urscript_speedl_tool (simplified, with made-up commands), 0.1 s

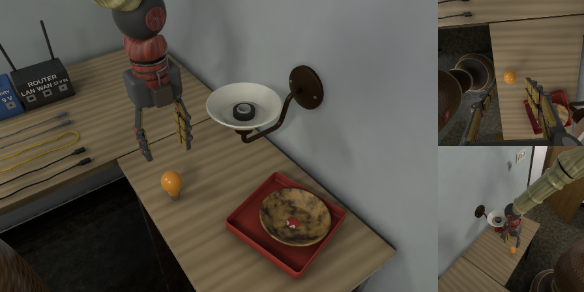R -134 491 533, 0 100 -1, 86 1 51, 68. Camera 662, -3 68 73, 100 5 0

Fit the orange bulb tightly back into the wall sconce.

speedl(in_tool([0.003, -0.012, 0.162, 0.03, 0.00, -0.29]), a=5)
rq_move(123)
